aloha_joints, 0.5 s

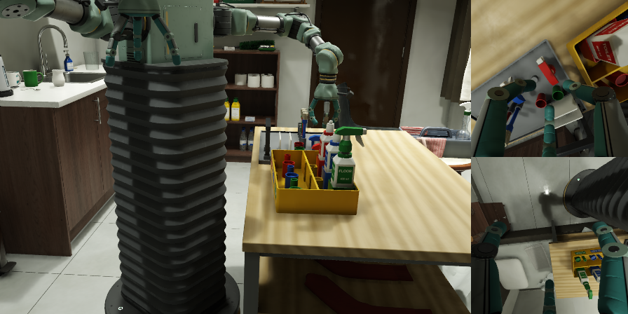R joints 112 71 -82 125 -120 140 95, 338 -343 438, 0 0 -100, 0 100 0, 142, tips 0 -82 147, 71 41 147, -71 41 147. L joints 88 76 -111 110 -121 81 -43, 385 437 159, 0 -1 -100, 57 -82 1, 50, tips 0 33 146, 29 -17 146, -29 -16 146. Torso joints 491. Base. Camera 1130 -933 525, -62 72 -31, 75 66 1
[1.534, 1.327, -1.930, 1.917, -2.116, 1.412, -0.751, 0.35, 0.000, 0.033, 0.146, 0.029, -0.017, 0.146, -0.029, -0.016, 0.146, 1.949, 1.234, -1.427, 2.182, -2.101, 2.436, 1.660, 1.00, 0.000, -0.082, 0.147, 0.071, 0.041, 0.147, -0.071, 0.041, 0.147, 0.491, 0.000, 0.000, 0.000]

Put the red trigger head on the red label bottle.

[1.395, 1.290, -1.941, 1.848, -2.124, 1.243, -0.670, 0.35, 0.000, 0.033, 0.146, 0.029, -0.017, 0.146, -0.029, -0.016, 0.146, 1.950, 1.235, -1.426, 2.184, -2.101, 2.436, 1.661, 1.00, 0.000, -0.082, 0.147, 0.071, 0.041, 0.147, -0.071, 0.041, 0.147, 0.491, 0.000, 0.000, 0.000]
